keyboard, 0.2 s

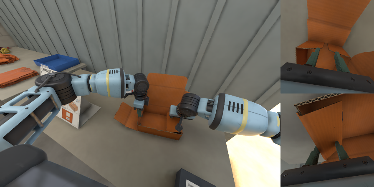R 214 460 333, 10 92 38, -97 1 23, 47. L 3 446 366, 1 100 2, 25 -3 97, 46. Base. Camera 535, 0 64 77, 100 0 0

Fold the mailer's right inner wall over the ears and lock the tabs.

R> d4 f23 s1 x16
